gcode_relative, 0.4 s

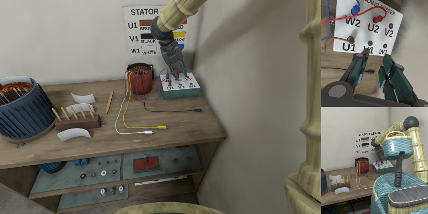R 780 -182 157, 6 -41 -91, -3 -91 41, 32. Camera 133 -10 548, 73 -9 -68, -12 -99 0

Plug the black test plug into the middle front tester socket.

G91 G1 X-28.9 Y-4.2 Z-1.9 A-4.1 B12.1 C10.0 S32.1
